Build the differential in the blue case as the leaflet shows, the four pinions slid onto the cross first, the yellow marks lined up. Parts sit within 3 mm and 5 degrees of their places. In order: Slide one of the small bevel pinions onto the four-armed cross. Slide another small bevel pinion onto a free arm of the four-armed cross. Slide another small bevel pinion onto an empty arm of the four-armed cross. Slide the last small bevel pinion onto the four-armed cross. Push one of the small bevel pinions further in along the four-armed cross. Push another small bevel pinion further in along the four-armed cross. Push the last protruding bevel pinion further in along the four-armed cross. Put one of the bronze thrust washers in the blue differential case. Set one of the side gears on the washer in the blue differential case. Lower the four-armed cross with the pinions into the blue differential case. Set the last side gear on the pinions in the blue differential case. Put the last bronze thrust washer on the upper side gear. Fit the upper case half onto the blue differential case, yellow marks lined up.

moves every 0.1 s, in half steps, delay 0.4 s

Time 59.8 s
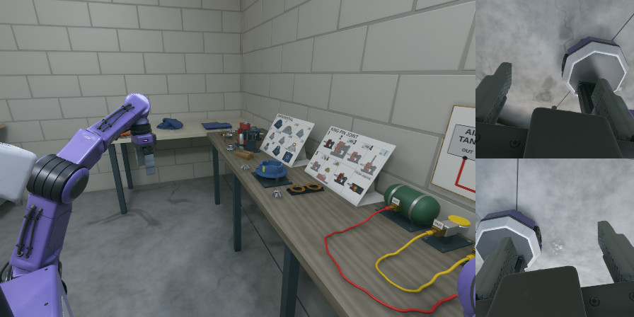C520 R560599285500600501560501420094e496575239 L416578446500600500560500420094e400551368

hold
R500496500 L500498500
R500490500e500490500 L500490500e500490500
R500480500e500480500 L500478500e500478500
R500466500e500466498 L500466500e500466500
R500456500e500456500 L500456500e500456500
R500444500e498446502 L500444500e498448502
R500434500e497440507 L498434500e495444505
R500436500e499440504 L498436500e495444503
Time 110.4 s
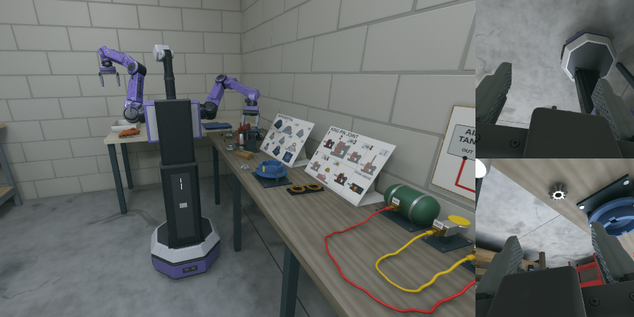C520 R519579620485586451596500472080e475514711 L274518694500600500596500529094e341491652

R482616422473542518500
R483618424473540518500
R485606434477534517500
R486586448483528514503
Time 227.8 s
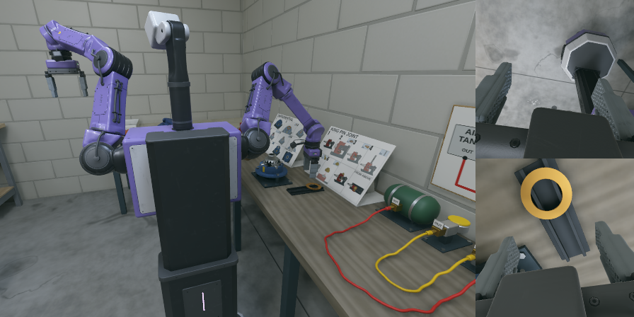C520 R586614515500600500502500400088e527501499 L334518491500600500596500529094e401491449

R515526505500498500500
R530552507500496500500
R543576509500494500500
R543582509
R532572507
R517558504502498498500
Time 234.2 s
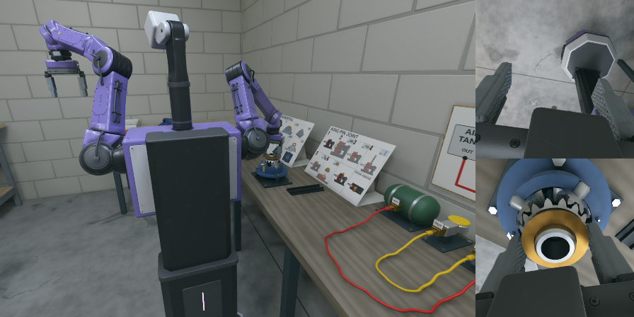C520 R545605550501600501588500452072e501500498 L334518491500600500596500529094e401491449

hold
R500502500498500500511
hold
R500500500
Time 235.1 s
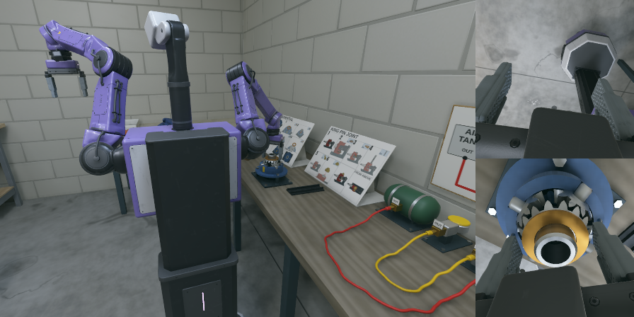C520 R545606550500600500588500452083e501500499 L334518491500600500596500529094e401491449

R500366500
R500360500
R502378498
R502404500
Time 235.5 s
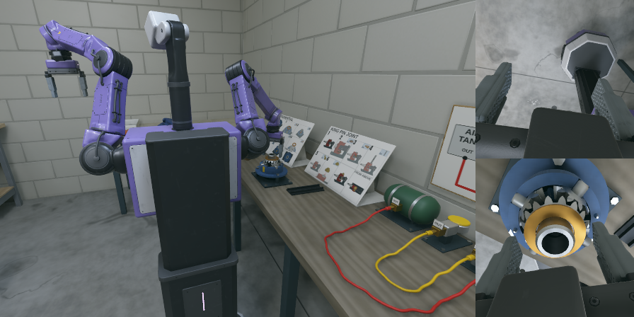C520 R545601550500600500588500452083e500499496 L334518491500600500596500529094e401491449

R502442500
hold
R500490500
hold
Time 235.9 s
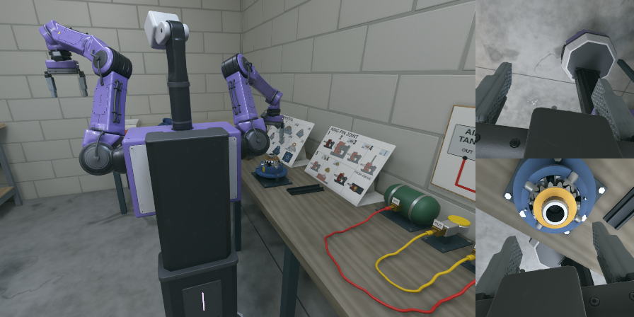C520 R545579550500600501588500452083e498494487 L334518491500600500596500529094e401491449

hold
hold
B501500500
B504500500
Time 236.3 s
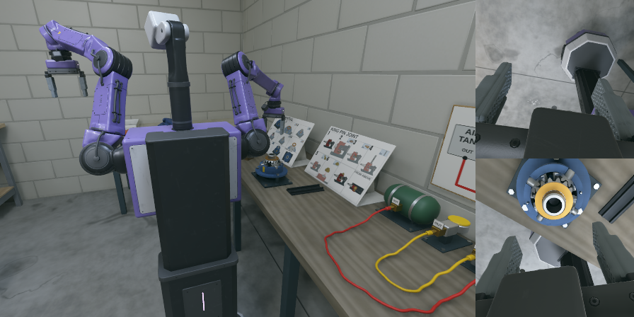C520 R545572550500600500588500452083e498492484 L334518491500600500596500529094e401491449

B509500500
B514500500
B518500500
B522500500
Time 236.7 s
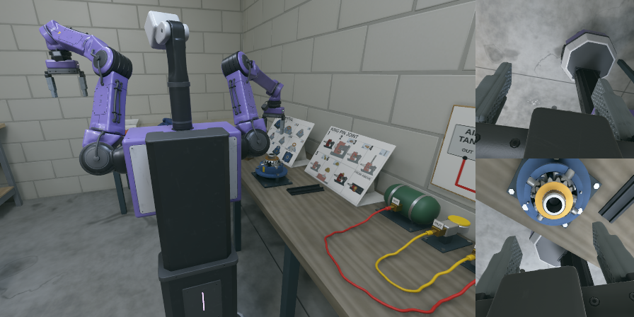C520 R545571550500600500588500452083e498492484 L334518491500600500596500529094e401491449

B527500500
B532500500
B536500500
B540500499
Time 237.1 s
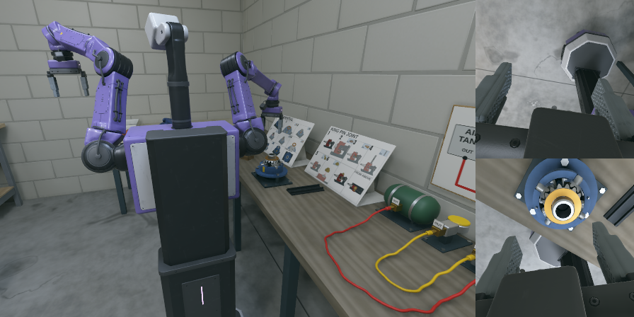C520 R543571556500600500588500452083e497492489 L332518497500600500596500529094e400491454

B544500499
B548500500
B551500500
B554500500
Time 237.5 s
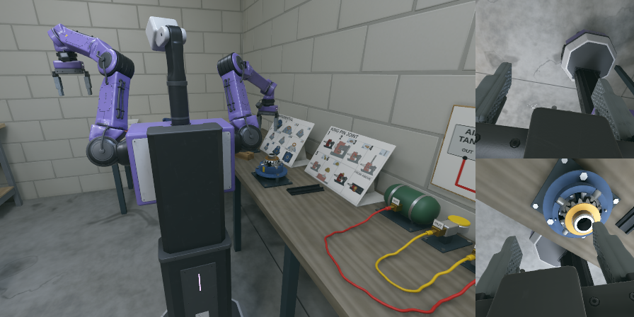C520 R539571569500600501588500452083e493492501 L328518510500600500596500529094e396491466

B558500500
B561500500
B564500499
B567500499
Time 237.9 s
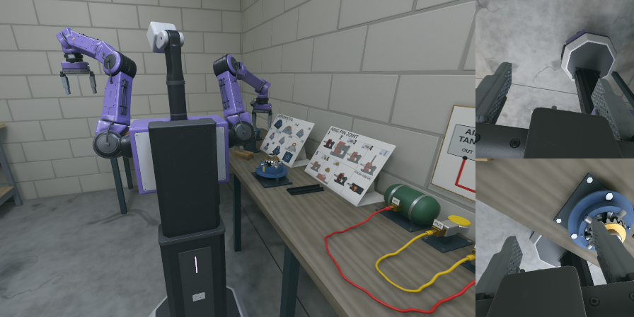C520 R533571589500600500588500452083e487492520 L322518530500600500596500529094e390491485

B569500500
B571500500
B572500500
B574500500
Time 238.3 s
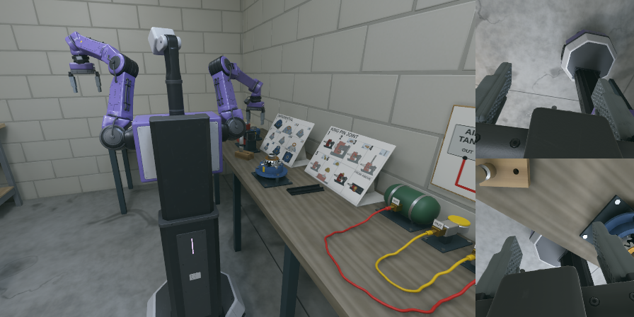C520 R526571614500600500588500452083e480492545 L315518555500600500596500529094e383491510

B575500500
B577500499
B577500499
B578500500
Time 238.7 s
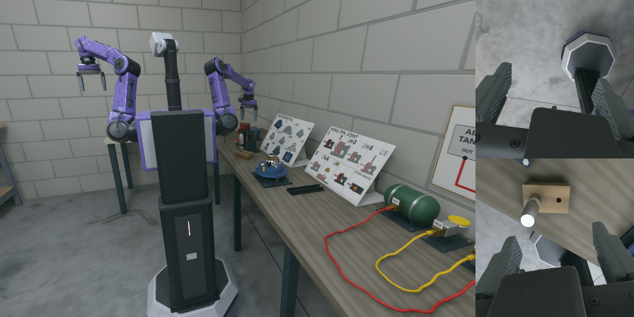C520 R517571643500600500588500452083e471492573 L306518584500600500596500529094e374491538

B578500500
B578500500
B577500500
B576500500
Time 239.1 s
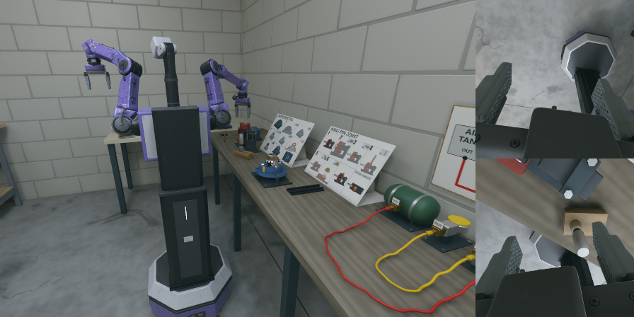C520 R507571674500600500588500452083e462492604 L297518616500600500596500529094e365491569

B575500499
B574500499
B573500500
B571500500
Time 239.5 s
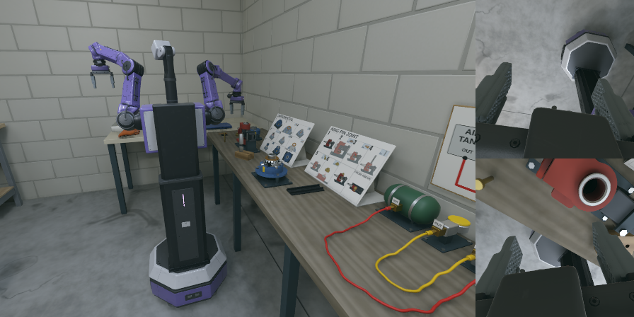C520 R498571705500600500588500452083e452492636 L287518647500600500596500529094e355491601

B569500500
B566500500
B563500500
B561500499
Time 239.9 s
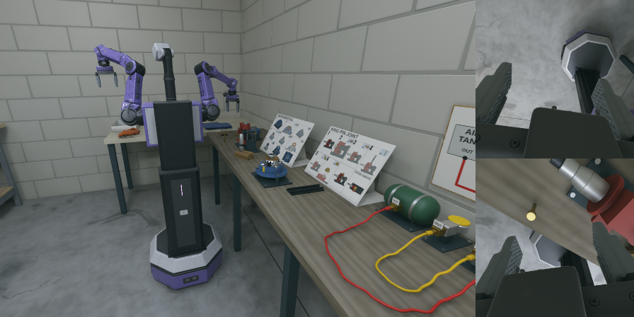C520 R489571735500600500588500452083e443492666 L278518677500600500596500529094e346491631

B558500499
B555500500
B551500500
B548500500
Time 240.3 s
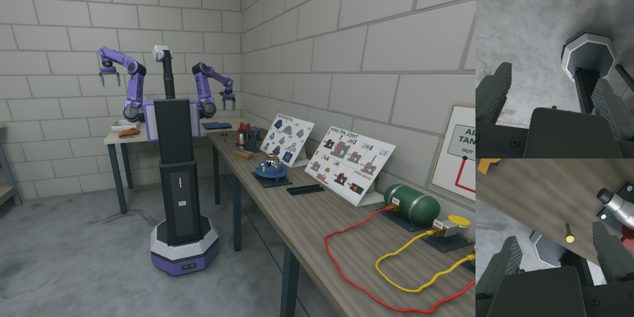C520 R481571762500600500588500452083e435492693 L270518704500600500596500529094e338491658

B544500500
B540500500
B535500500
B531500500
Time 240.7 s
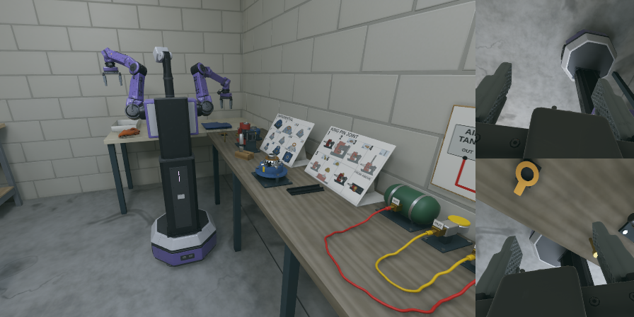C520 R475572784500600500588500452083e428492715 L264518726500600500596500529094e331491681

B527500500
B522500500
B518500500
B513500500
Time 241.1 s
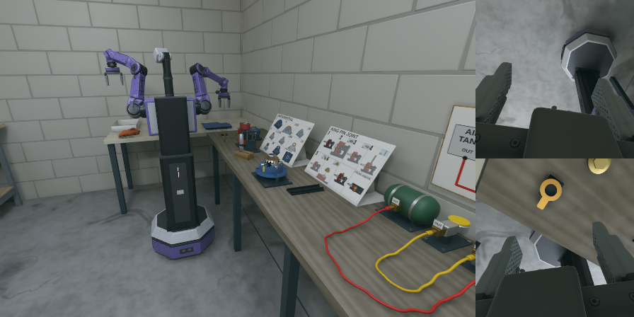C520 R470572799500600500588500452083e423492732 L259518742500600500596500529094e326491697

B509500500
hold
hold
hold
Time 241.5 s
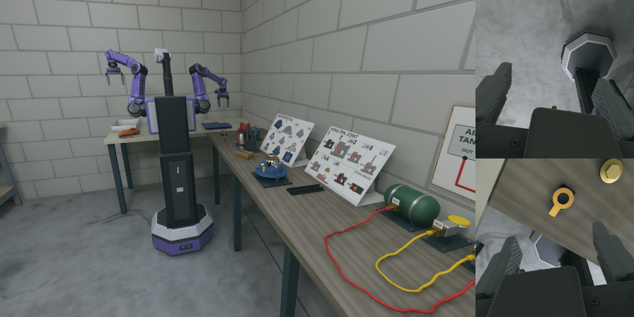C520 R467571808500600500588500452083e421492741 L256518750500600500596500529094e323491707

R526498504500512500500
R551496515502522500497
R581498525502536500500
R599500529500542500500
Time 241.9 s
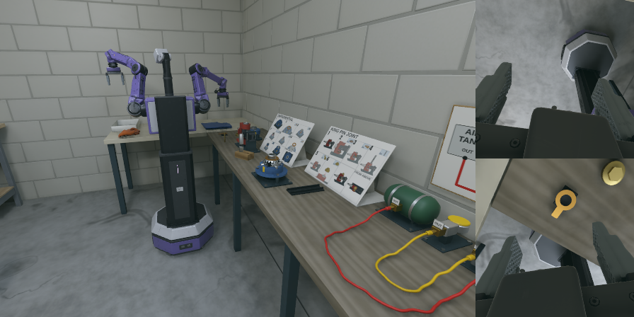C520 R467571809500600500588500452083e420492744 L256518752500600500596500529094e323491709

R607500529500548500500
R609500531500550498497
R609500531500550498500
R609502531500550498500e572542553
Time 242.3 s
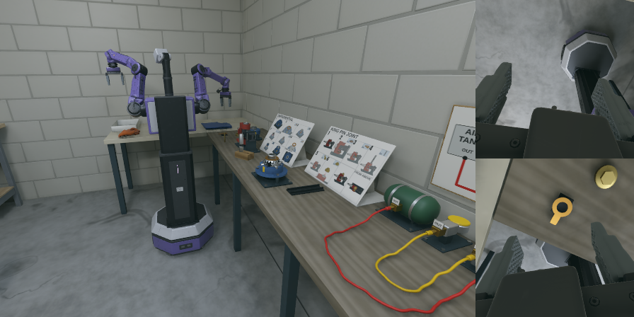C520 R475571812500600501580500440080e424493747 L256518752500600500596500529094e323491709

R605506529502550500500e571546550
R600512526502550500497e569548544
R587524523502550498500
R576538518500550498500
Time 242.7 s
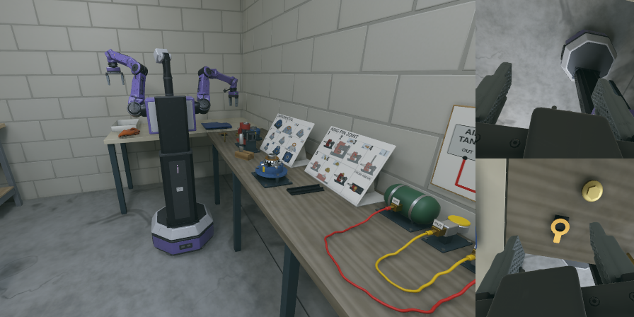C520 R493571817500600500561500420077e435498756 L256518751500600500596500529094e323491709

R560554511500550498500
R546570504500550500497
R531584499502548500500
R519596494502550500500
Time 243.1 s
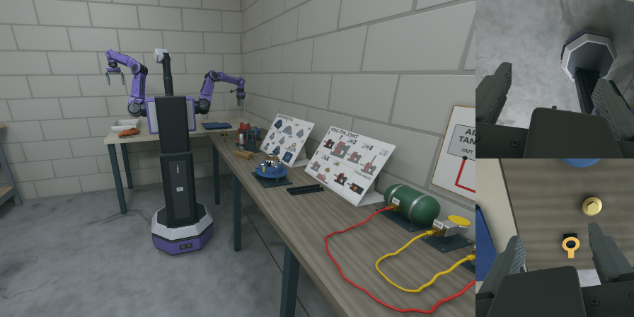C520 R509573821500600500536500407074e447505764 L256518752500600500596500529094e323491709

R512604491502550500500
R508606490500548500497
R504594491500540500500e498538527
R501574494500532500500
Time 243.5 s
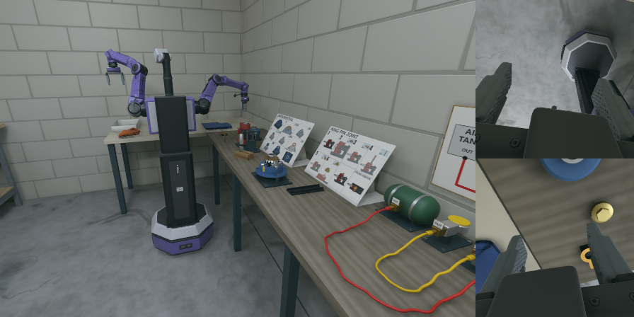C520 R517585822500600500508500400071e454513769 L256518752500600500596500529094e323491709

R499544496500520500500
R500520500
hold
R500500500
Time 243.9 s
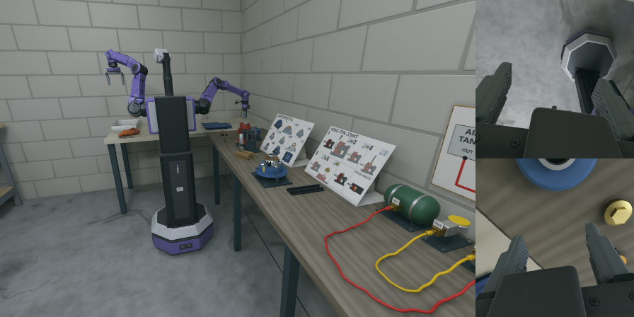C520 R518602821500600500482500402068e455519773 L256518752500600500596500529094e323491709

hold
hold
R526512490500500498460
R554526477500500498460
R588540464500498500460
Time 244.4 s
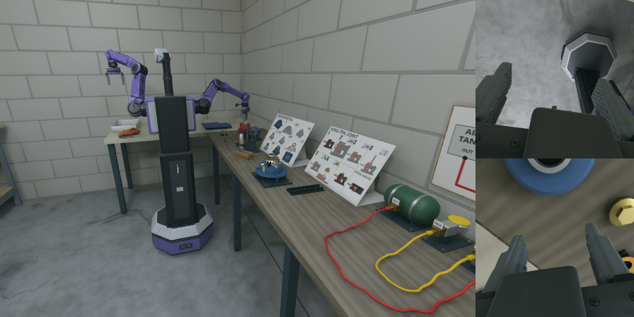C520 R518606821500600500475500403068e454522775 L256518752500600500596500529094e323491709

R603550458500498500479
R595552460
R573550469
R543544482
R519540492
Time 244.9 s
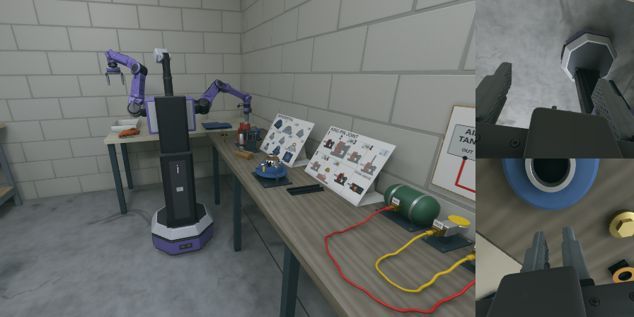C520 R525609818500600500475500403019e460525774 L256518752500600500596500529094e323491709

R506534499
R502526500
R500516500
R500510500502500500523
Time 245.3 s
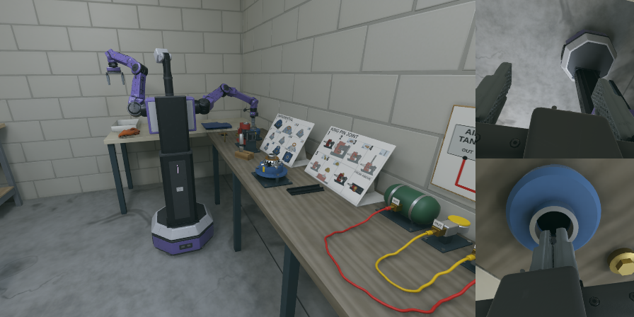C520 R539617812500600500476500403006e471533772 L256518752500600500596500529094e323491709

hold
R500498498
R500498498500500500500
hold
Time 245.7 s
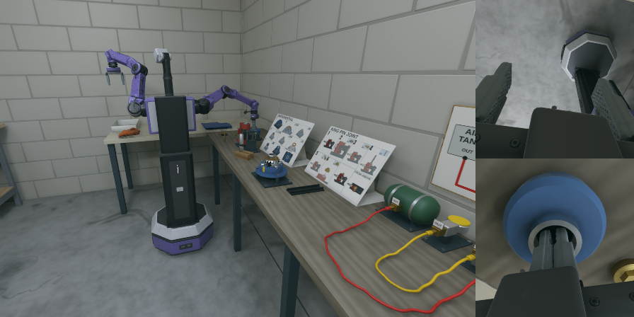C520 R540622812500600500476500403006e472535773 L256518752500600500596500529094e323491709

hold
hold
hold
hold
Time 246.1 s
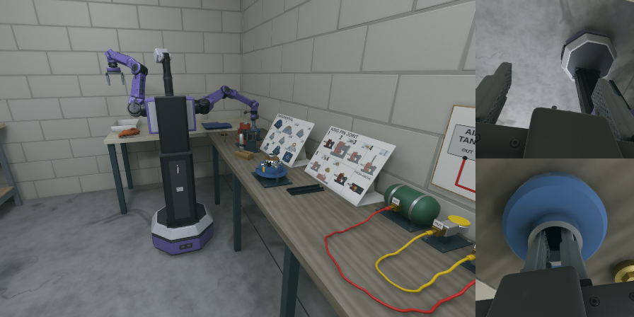C520 R539623812500600500476500403016e472535773 L256518752500600500596500529094e323491709

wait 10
R500496498
R500492498
R500488498
R500486498
R500482498
R500480498
R498476500
R496472499
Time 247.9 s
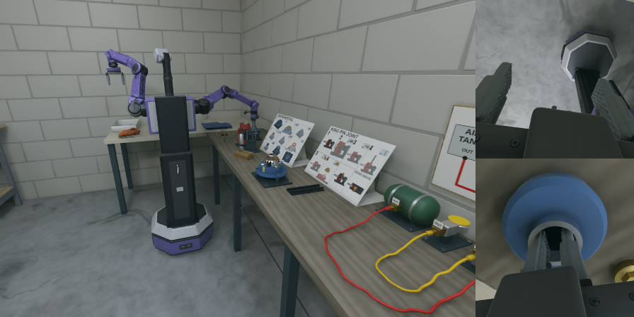C520 R539623812500600500476500403016e472535773 L256518752500600500596500529094e323491709

R496462499
R495452497
R494430493500502498500e485470495
R493408489500506498500e480456492
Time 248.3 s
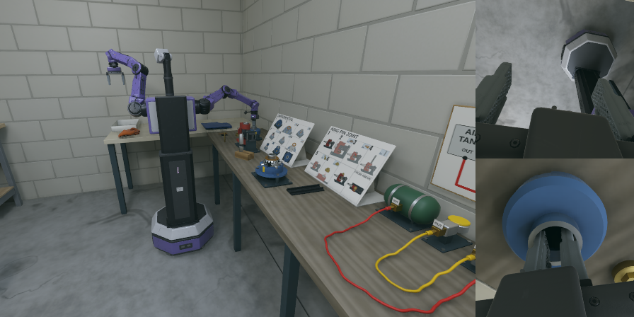C520 R540623812500600500476500403016e472535772 L257518752500600500596500529094e323491709

R490382482502512500500e472440486
R486364474502516500500
R484352467502520500500
R483346463500522498500
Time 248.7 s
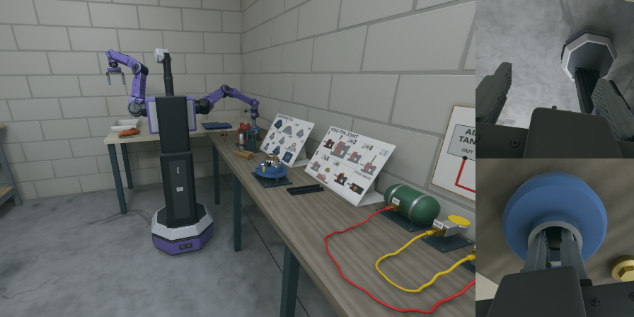C520 R540618812500600500476500403016e471532772 L257518752500600500596500529094e323491709

R483346463500522498500
R483348463502522498500
R482354457502522498500
R479362451502522498500e467444464
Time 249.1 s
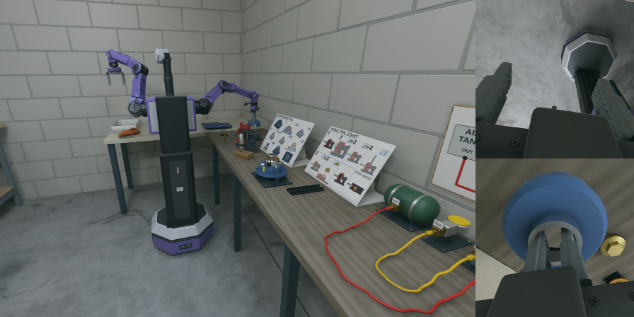C520 R539600809500600500468500405016e467522769 L257518752500600500596500529094e323491709

R474378438500522498500
R469394427500522498500
R464416412500524498500
R459434399502524498500
